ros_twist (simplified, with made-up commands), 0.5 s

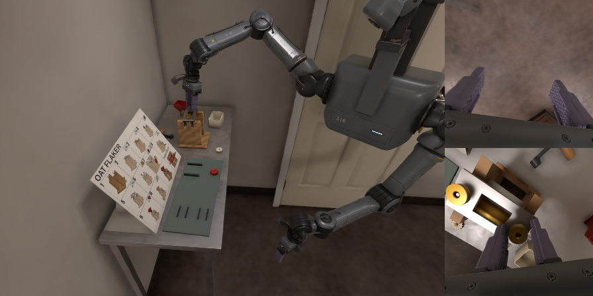R 332 -706 1037, 13 -1 -99, -12 -99 0, 34. L 461 -10 655, 2 -4 -100, -95 30 -3, 94. Base. Camera 1025 130 1623, -58 -52 -63, -67 74 0

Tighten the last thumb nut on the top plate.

right_twist: {linear: {x: 0.000, y: 0.002, z: 0.000}, angular: {x: 0.02, y: 0.21, z: 0.00}}
right_gripper: {position: 0.020}
left_twist: {linear: {x: 0.000, y: 0.000, z: 0.000}, angular: {x: 0.00, y: 0.00, z: 0.00}}
left_gripper: {position: 0.094}
cmd_vel: {linear: {x: 0.000, y: 0.000}, angular: {z: 0.000}}
